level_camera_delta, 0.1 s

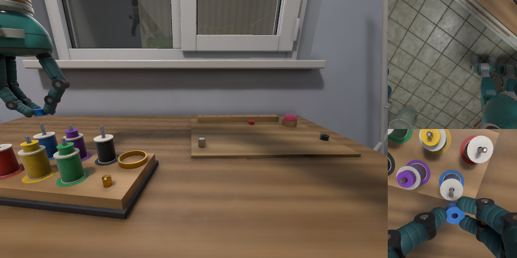R -286 69 313, 0 100 1, -98 0 -20, 11, tips 0 -14 145, 12 13 146, -12 14 147. L -467 -285 -79, 0 100 0, 83 0 56, 126, tips 0 75 145, 12 -74 147, -12 -74 147. Base. Head -34 20. Camera 195, 0 34 94, 100 0 0

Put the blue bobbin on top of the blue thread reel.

R503504495500500500489t500510496i500493498m500492497 L500500500 B500500500 E500500
